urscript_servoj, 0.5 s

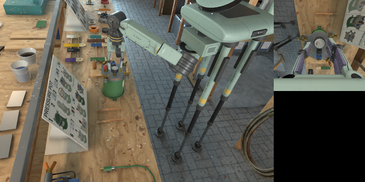R joints -48 119 71 97 58 103 -132, 669 -68 236, 1 0 -100, 96 -27 1, 50. Torso joints 597. Base. Camera 1034 755 879, -40 -62 -67, -88 46 10
servoj([-0.8386, 2.0780, 1.2315, 1.6917, 1.0183, 1.8026, -2.3081])
rq_move(149)
set_torso([0.597])
set_base([0.000, 0.000, 0.0000])

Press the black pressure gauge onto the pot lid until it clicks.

servoj([-0.8699, 2.1493, 1.1438, 1.6479, 0.9344, 1.8787, -2.3087])
rq_move(85)
